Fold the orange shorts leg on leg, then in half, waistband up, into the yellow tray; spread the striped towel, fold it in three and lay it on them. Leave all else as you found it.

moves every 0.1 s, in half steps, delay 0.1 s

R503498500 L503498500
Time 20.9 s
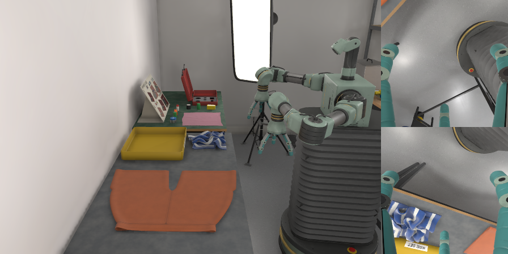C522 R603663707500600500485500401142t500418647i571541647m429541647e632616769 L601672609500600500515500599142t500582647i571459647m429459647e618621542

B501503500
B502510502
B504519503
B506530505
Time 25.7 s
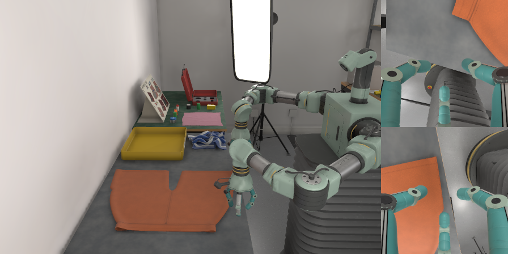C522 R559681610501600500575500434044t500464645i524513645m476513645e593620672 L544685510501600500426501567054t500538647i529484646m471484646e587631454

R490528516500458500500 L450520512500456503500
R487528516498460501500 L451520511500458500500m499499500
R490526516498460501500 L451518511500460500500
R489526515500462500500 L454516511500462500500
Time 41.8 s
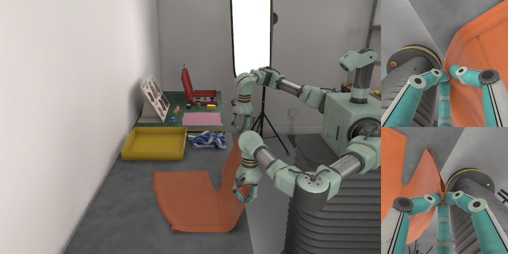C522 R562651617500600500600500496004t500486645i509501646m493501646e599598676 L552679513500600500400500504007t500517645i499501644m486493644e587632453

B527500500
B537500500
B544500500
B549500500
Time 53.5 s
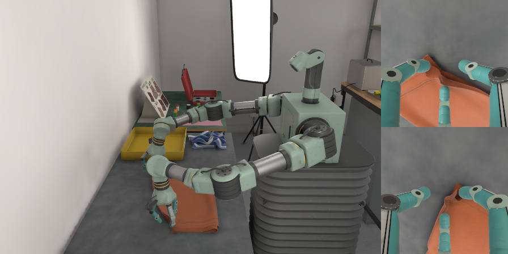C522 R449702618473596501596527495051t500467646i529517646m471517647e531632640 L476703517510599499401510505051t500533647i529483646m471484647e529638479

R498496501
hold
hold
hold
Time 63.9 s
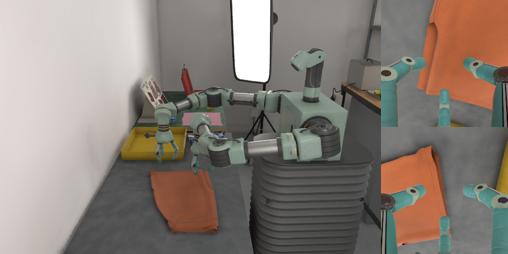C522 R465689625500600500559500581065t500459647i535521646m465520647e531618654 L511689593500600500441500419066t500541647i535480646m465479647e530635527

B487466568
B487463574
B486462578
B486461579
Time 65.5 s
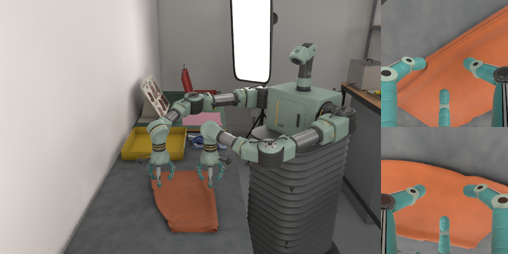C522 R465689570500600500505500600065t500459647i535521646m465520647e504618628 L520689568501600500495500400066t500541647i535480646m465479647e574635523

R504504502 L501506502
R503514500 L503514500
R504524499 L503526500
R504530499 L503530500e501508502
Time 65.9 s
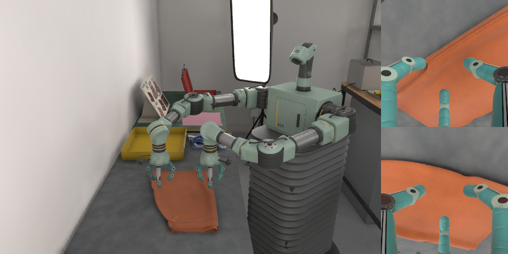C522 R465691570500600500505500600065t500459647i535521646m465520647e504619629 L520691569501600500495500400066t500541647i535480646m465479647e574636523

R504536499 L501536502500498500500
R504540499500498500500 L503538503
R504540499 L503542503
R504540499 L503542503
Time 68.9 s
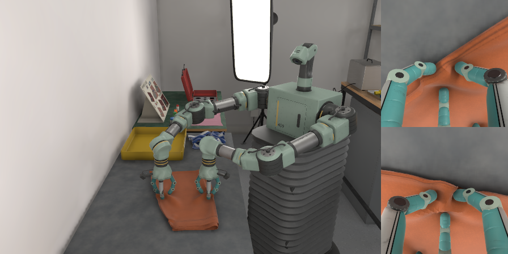C522 R467707569500600499503501600036t500478648i520512647m472517647e505629626 L518707569499600499496499400041t500527647i520488647m469481646e575645527

R505504503t500507499i495497500m505496500 Lt500495500i496503500
R505504503t500507499i495497500 L500504500t500495500i495503500
R505504503t500504500i495497500m504496500 L498504501t500500499i495503500
R506504500t500500499i494496499m505496499 Lt500501500i495503500
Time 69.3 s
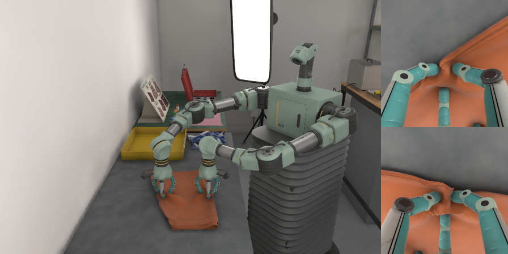C522 R467707569500600499503501600026t500484647i516510648m475516647e505629626 L518707569499600499496499400035t500522647i515491647m469481646e574645527

R506504500i494496499m505496499 Li495503499
Rt500500499i494496499m505496499 L500504500i494503499
R506504500i494496499 Li494503499m498499501
Ri498498499m505496500 Li495503500
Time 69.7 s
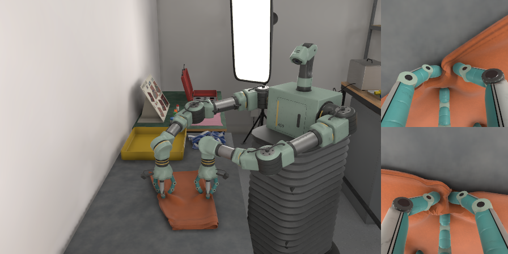C522 R468707570500600500503500600022t500483647i512507648m478514647e505629627 L518707569499600499496499400032t500524646i511493647m469482646e574645528

Li495504499
Rt500504498i492496496m505496497 Li494504499
Rt500513494i481489489m516490492 Li494504499
Rt500521489i472484480m526485484 Li494504499
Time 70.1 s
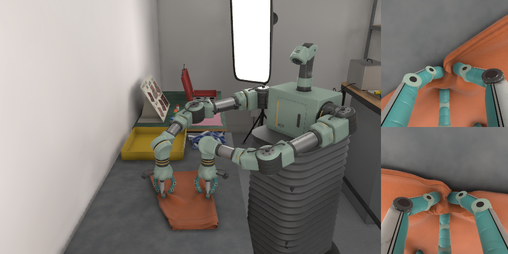C522 R468707570500600500503500600018t500484646i511506647m480512646e505629627 L518707569499600500496500400029t500524646i507496648m469482646e574645528

Rt500522487i472484477m527485482 Li494504499
Rt500520488i474485479m524486484 Lt500491497i487508491m512507497
Lt500482492i478513481m524513491
Rm521488486 Lt500476488i473516474m531517485
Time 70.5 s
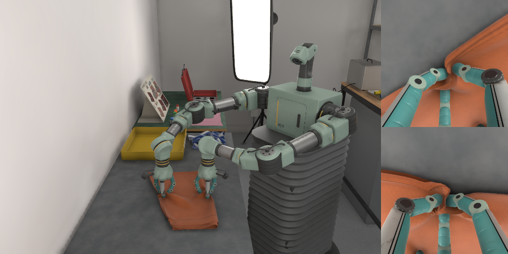C522 R468708569500600500503500600006t500489644i506504645m487507643e505629627 L517707569499600500496500400020t500521646i500499645m471484645e574645528

Li477514479m526513488
Li480514481
Lt500482491
L506502500
R501500502 L506500500i479514480
R501490502 L506490500t500481490
R501476502 L506478500i479515480m522510489
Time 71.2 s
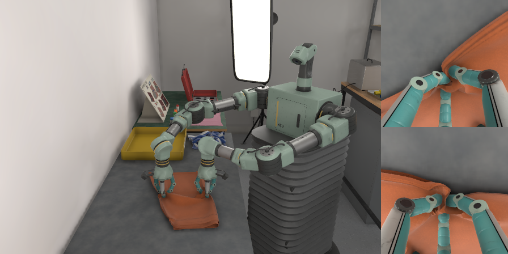C522 R468708569500600500503500600006t500489644i506504645m486506643e505629627 L517708569499600500496500400014t500516644i496500643m478490643e574645528

R501464502 L506466500
R501458502 L506460500i479515480
R501456502 L506456500t500481490i479515479m523510489
R500454500 L506456500
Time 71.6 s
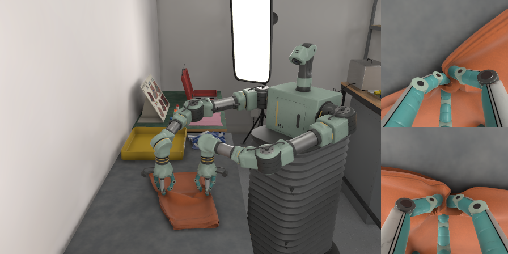C522 R468704569500600500503500600005t500489644i505505645m487505643e504626628 L517704569499600500496500400014t500515644i495500643m478490643e574642527

R500454500 L506456500
R498454501 L506458500i479516479
R500454503 L506458500t500481489m524511488
R501456502 L506456500
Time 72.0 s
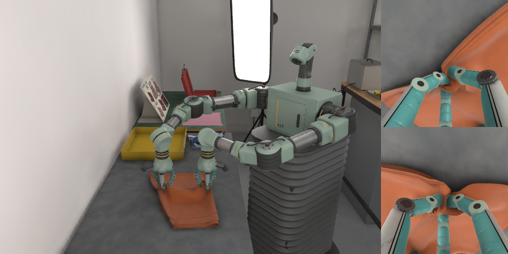C522 R468697569500600500503500600005t500489644i505505645m487505643e504622629 L517697569499600500496500400014t500515645i495500643m478490644e573638526

R501454502 L506456500
R500456500 L504456502t500480489
R500466500 L506468500
hold
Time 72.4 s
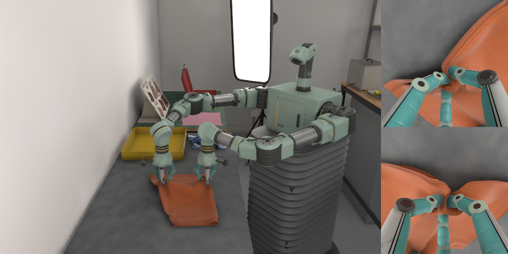C522 R468691570500600500503500600005t500489644i505505645m487505643e503618630 L517691569499600500496500400014t500515645i494500644m478491644e572633525

hold
Lm524510487
hold
R501494502
R501488502 L506490500
R501476502 L504478502
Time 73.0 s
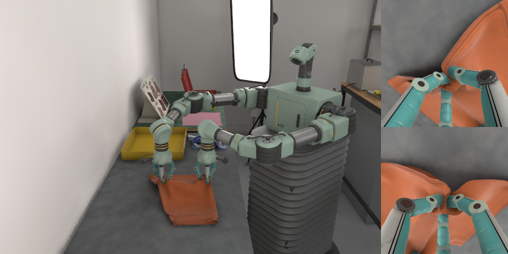C522 R468689569500600500503500600005t500489644i505505645m487505643e503617630 L517689569499600500496500400013t500515645i494500644m478491644e572632525

R500464500 L504464502
R500454500 L505456503
R500448500 L507450502
R501446502 L506448500
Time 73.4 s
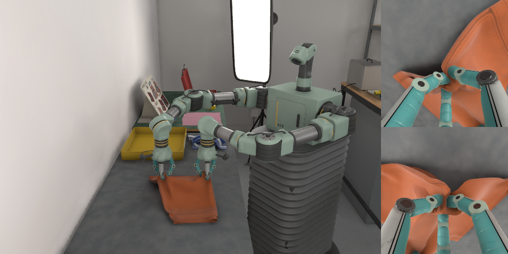C522 R468684569500600500503500600005t500489644i505505645m487505643e504614630 L517684569499600500497500400013t500515645i494500644m478491644e572629525

R501444502 L506446500
R501442502 L506442500
R500438500 L507440502
R500436500 L507438502502500499500
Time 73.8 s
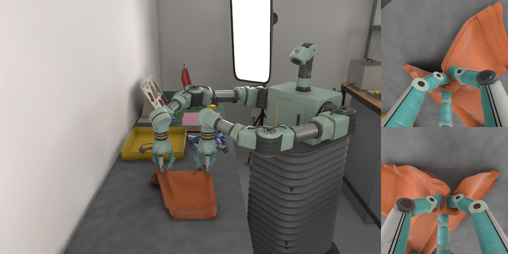C522 R468675569500600500503500600005t500490644i505505645m487505643e504609631 L517675569499600500497500400013t500515645i494500644m478491644e572623525

R500436500 L507438502
R501436502501500502500 L506438500
R501436502 L506436500
R501436502 L507438502
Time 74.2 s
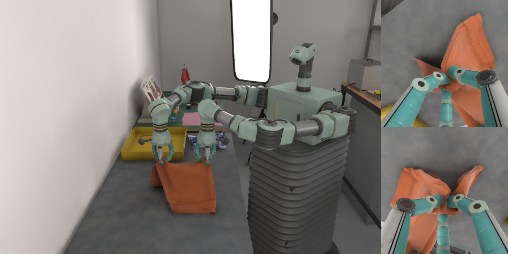C522 R468666569500600500503500600005t500490644i505505645m487504643e505604630 L517666569500600500497500400013t500514645i494500644m478491644e571616525

R500436500 L507438502e496464511
R500438500 L507440502e499466508
R502440499500502500500 L508442501500502497500e499466511
R503442500500508500500 L509444498502506499500
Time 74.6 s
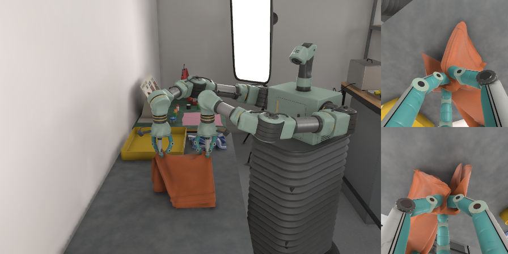C522 R468656569500600500503500600005t500490644i505505645m487504643e506598629 L517656569500600500497500400013t500514645i494500644m478491644e571610526

R505444496501512502500 L509446492502512499500
R508446493500518503500 L511446480500518500500
R511446488500520503500 L515446466500522500500
R513446484500522503500 L519446452500524500500
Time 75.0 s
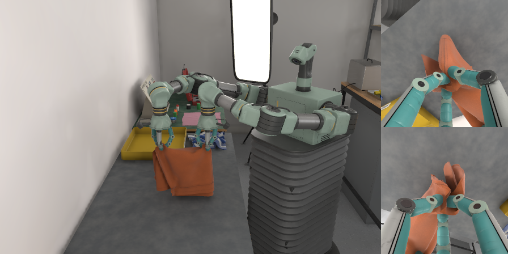C522 R468648569500600500511500599005t500490644i505505645m487504643e508593627 L518648567500600500490500401013t500514645i494500644m478492644e572603526

R516446478500524500500 L520448440500524500500i479516478
R519450473500524500500 L521450432502524499500
R520454472500524500500 L521454424500522497500
R522456470500524503500 L521458421500522497500
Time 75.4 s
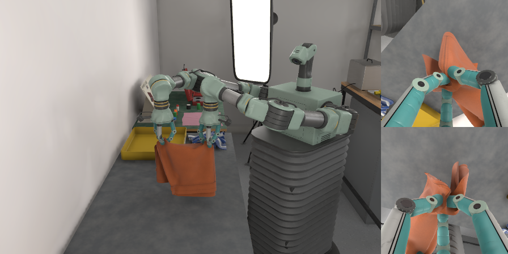C522 R471640565501600500524500597005t500490644i505505645m487504643e510589623 L520640557500600500476500403014t500514645i494500644m477492644e577597520

R523460472500524503500 L520460419499524498500
R525464473500524503500 L519464421500524500500m525509487
R525468473500524503500 L514468422500524500500
R525474473500524503500 L511476427498524501500
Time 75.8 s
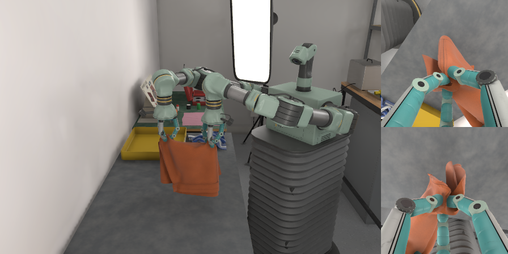C522 R475634559500600500537500593004t500490644i505505645m487504643e513586618 L522634544500600500463500407014t500514645i494499644m477492644e582591513

R524478476495524504500 L508480433497524503500
R524482479492524507500 L506482437493524504500
R525484483491526508500t500518489 L506484439490526506500
R525486483489526509500 L504484444489526509500
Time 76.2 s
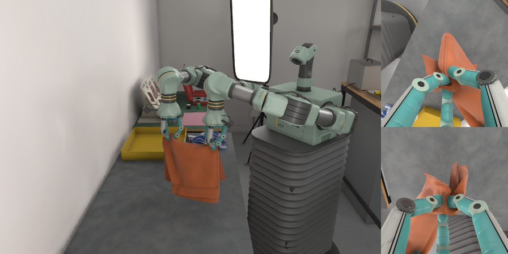C522 R479631555498600498549503587004t500490644i505505645m487504643e515584616 L522631532498600498451497413014t500514645i494499644m477493644e587588509

R528486484489526509500 L505486445489526509500
R527486482489524509500 L504488444489524509500
R527488482489524509500 L504488446491524508500
R527488482491524508500 L502488448491522508500
